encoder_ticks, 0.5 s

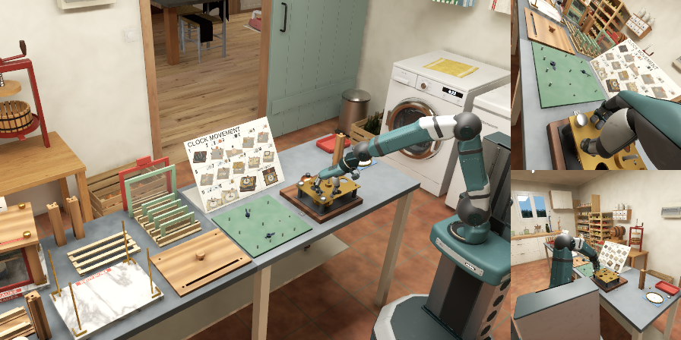R joints 49 12 111 20 0, 426 -398 109, 1 0 -100, 66 -76 1, 30, tips 15 24 125, 21 71 125, 4 67 125. Torso joints 471. Base. Camera 1504 782 1186, -45 -72 -53, -86 52 3
2605,2189,3308,2271,2049,30,15,24,125,21,71,125,4,67,125,471,0,0,2048

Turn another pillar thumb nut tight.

2563,2238,3240,2291,2050,31,15,24,125,21,70,125,4,70,125,471,0,0,2047
